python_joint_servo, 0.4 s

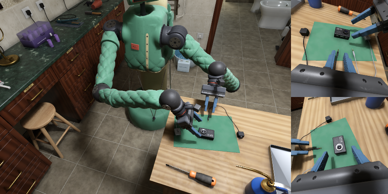R joints 73 -11 -61 77 -106 75 -14, 704 478 60, -3 66 -75, 100 5 0, 74. L joints -1 52 30 139 -125 90 23, 577 519 47, 77 0 -64, 0 -100 0, 26. Torso joints 452. Camera 1192 429 753, -64 -26 -73, -31 95 -7
right.servo_j([1.282, -0.195, -1.068, 1.349, -1.844, 1.310, -0.237])
right.gripper.move(0.074)
left.servo_j([-0.017, 0.907, 0.531, 2.426, -2.188, 1.578, 0.399])
left.gripper.move(0.026)
torso.move(0.452)

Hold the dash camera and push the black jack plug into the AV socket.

right.servo_j([1.259, -0.227, -1.103, 1.305, -1.872, 1.263, -0.251])
right.gripper.move(0.066)
left.servo_j([-0.027, 0.911, 0.495, 2.395, -2.193, 1.569, 0.383])
left.gripper.move(0.021)
